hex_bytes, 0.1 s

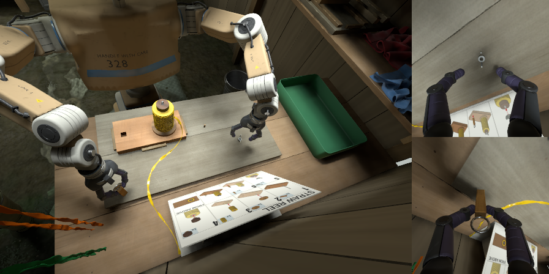R -185 665 137, 20 97 -13, 54 0 84, 13, tips 0 -15 146, 0 15 146. L 273 679 380, -1 100 0, 99 1 -16, 60, tips 0 38 146, 0 -38 147. Base. Camera 1558, 14 87 47, 99 -16 0

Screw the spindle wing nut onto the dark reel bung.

800800800800800800FEE800800800800800800800800800800800800850800800800800800800800800800
